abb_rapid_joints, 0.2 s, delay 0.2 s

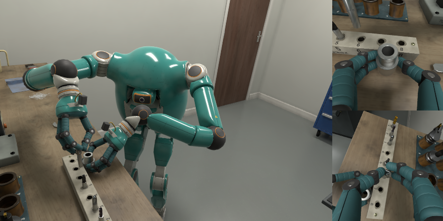R joints 99 52 -47 94 -108 73 -92, 647 -45 135, 52 43 -74, 81 -52 27, 6, tips 0 -13 145, 12 5 144, -12 15 147. L joints 75 37 -44 112 -146 64 -53, 582 -56 27, 63 -56 -54, -66 -75 0, 33, tips 0 25 145, 12 -25 146, -12 -26 146. Torso joints 407. Camera 1144 271 539, -89 -14 -44, -19 98 8
T_ROB_R: MoveAbsJ [99.0,51.9,-46.7,93.7,-108.0,72.5,-91.5], vmax, fine, tool0;
T_ROB_R: g_MoveTo 5.8;
T_ROB_R: Set_thumb [0.0,-13.0,144.5];
T_ROB_R: Set_index [11.5,5.1,143.9];
T_ROB_R: Set_middle [-11.5,14.7,146.8];
T_ROB_L: MoveAbsJ [75.4,37.2,-44.4,111.8,-146.1,63.8,-53.3], vmax, fine, tool0;
T_ROB_L: g_MoveTo 33.2;
T_ROB_L: Set_thumb [0.0,24.7,144.8];
T_ROB_L: Set_index [11.5,-24.6,146.1];
T_ROB_L: Set_middle [-11.5,-26.4,146.2];
Set_torso [406.8];

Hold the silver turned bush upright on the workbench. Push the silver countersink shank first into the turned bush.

T_ROB_R: MoveAbsJ [96.4,57.4,-42.8,102.4,-99.7,73.6,-97.5], vmax, fine, tool0;
T_ROB_R: g_MoveTo 0.0;
T_ROB_R: Set_thumb [0.0,-5.6,141.7];
T_ROB_R: Set_index [11.5,5.3,143.7];
T_ROB_R: Set_middle [-11.5,3.6,142.8];
T_ROB_L: MoveAbsJ [75.3,37.2,-44.3,111.8,-146.0,63.8,-53.3], vmax, fine, tool0;
T_ROB_L: g_MoveTo 18.3;
T_ROB_L: Set_thumb [0.0,15.9,142.2];
T_ROB_L: Set_index [11.5,-18.7,144.2];
T_ROB_L: Set_middle [-11.5,-17.9,144.2];
